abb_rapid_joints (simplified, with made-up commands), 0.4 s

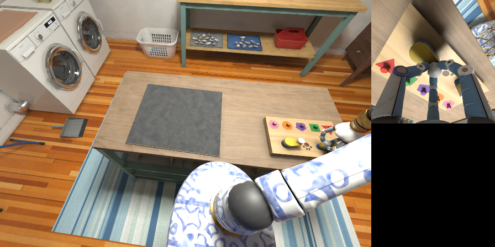R joints 66 56 20 71 -20 56 -148, 398 -475 91, 1 -1 -100, -27 96 -1, 23, tips 0 -17 146, 18 9 146, -17 11 146. Torso joints 543. Base. Camera 8 159 777, 52 6 -85, 12 -99 0
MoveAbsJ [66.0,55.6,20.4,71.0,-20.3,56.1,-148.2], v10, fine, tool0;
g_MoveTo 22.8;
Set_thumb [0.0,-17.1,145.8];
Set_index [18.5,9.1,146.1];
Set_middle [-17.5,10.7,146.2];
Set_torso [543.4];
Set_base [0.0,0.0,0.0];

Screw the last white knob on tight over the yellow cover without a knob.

MoveAbsJ [59.8,54.4,9.6,70.8,-9.6,54.9,-104.3], v150, fine, tool0;
g_MoveTo 7.5;
Set_thumb [0.0,-2.1,138.8];
Set_index [-2.6,-0.4,135.6];
Set_middle [1.0,0.2,135.7];
Set_base [0.0,-0.1,0.0];
